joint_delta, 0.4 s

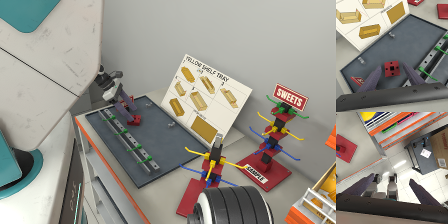R joints 102 40 -78 123 -71 101 -84, 334 -134 276, 0 0 -100, -17 -98 0, 128. L joints 118 118 -124 64 116 -63 -74, 262 722 58, 56 -13 -82, -22 -98 0, 78. Torso joints 387. Base. Camera 239 -263 763, 16 80 -58, 99 -17 4

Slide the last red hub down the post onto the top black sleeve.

L555494416464518529469460 B500500500
